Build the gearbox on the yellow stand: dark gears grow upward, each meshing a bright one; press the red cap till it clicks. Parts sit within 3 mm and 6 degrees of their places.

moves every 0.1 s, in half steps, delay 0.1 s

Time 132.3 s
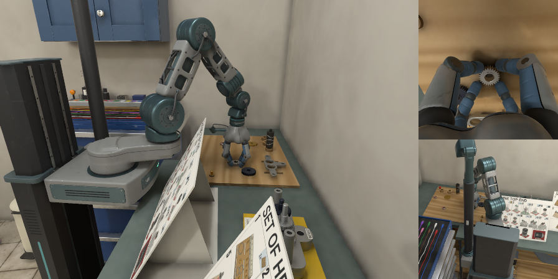C521 R527616489500600500578500562036t500477658i531500657m500532657r468500657e489495464

Rt500506500
R502502502t500506500
R502492500t500503498i495500498m500494498r505500499
R503480495t500507496i487500495m500485495r513500496
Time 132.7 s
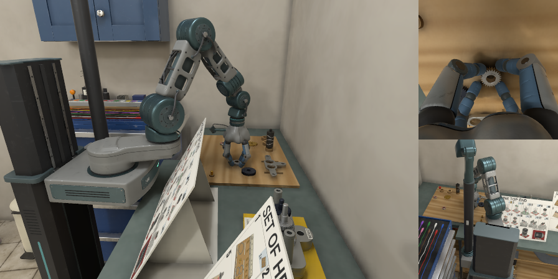C521 R527616490500600500578500562032t500482658i530500657m500534658r468500657e489495463

R504464479t500511493i479500492m500477491r520500492
R505454462t500512493i482500492m500478490r517500492
R509446441t500512493i487500494m500478490r512500494
R512442424r511500495
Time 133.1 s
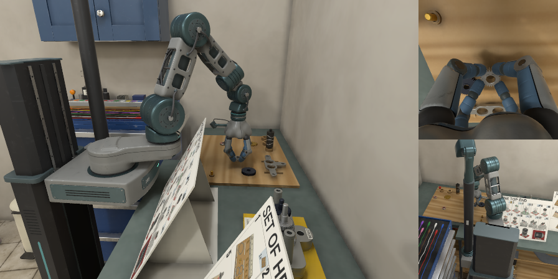C521 R528607482500600500578500563029t500482656i522500655m500531657r477500654e484491455

R512440416
R512440414
R514440414
R513440412
